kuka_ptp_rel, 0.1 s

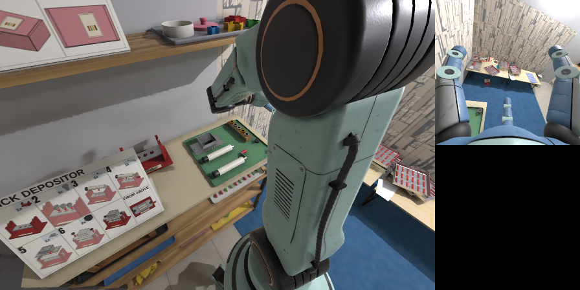R joints 24 2 124 -88 80 -128, 248 -382 1271, -30 -95 -10, -93 32 -17, 142, tips 0 -82 147, 71 41 147, -71 41 147. Torso joints 291. Base. Camera 29 153 1543, 49 -48 -73, -69 -72 0

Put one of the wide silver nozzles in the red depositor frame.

SET_base({forward 0.5, left -5.8, turn_left -0.88})
